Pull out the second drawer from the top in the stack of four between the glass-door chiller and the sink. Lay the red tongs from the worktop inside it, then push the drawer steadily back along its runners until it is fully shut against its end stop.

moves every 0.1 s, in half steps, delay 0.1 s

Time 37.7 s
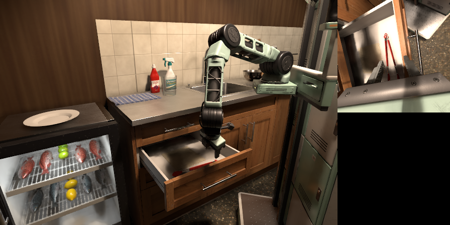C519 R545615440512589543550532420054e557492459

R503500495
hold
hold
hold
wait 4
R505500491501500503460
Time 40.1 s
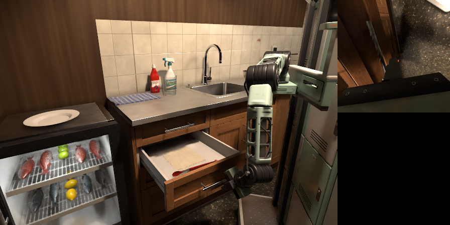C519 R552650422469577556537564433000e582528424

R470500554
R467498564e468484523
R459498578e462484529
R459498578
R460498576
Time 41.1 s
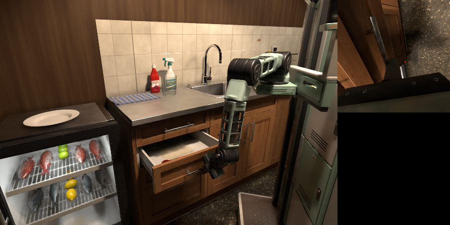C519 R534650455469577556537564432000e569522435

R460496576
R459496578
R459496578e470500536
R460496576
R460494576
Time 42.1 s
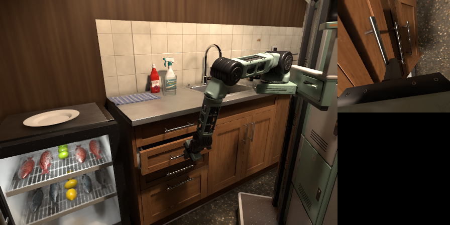C519 R516650489469577556537564432000e557523449

R481494540
R485494530
R488494525
R488494525
R489494523
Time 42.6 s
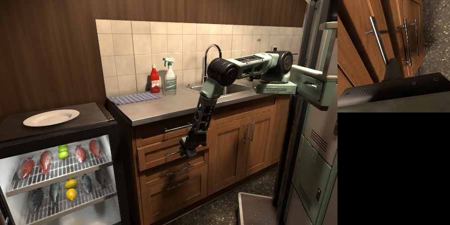C519 R511650498469577556537564433000e554524454

R493496517
hold
hold
hold
R507496488500500500540
R518496469500500500540
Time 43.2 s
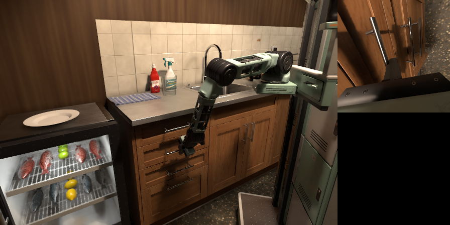C519 R510650499469577556537564433000e554524455

R535494437500500500540e518486469
R548488414502500501540e525480457
R553474401500500500540
R557460403500500500540
R549444413500500500540
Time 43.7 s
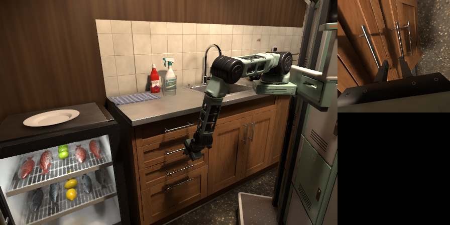C519 R519647482469577556537564433053e560518445

R545438424500500500540
R533440440500500500530
R527448453
R518464469
R512476479
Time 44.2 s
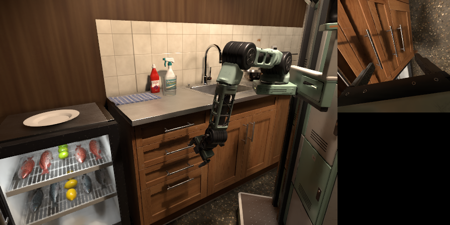C519 R529633465469577556537564433110e567504439

hold
hold
hold
hold
hold
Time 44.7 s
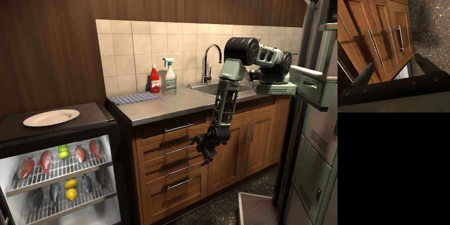C519 R529631464469577556537564433110e567504439

hold
hold
hold
hold
hold
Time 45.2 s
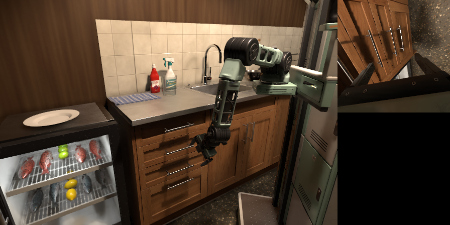C519 R529631464469577556537564433110e567504439

done
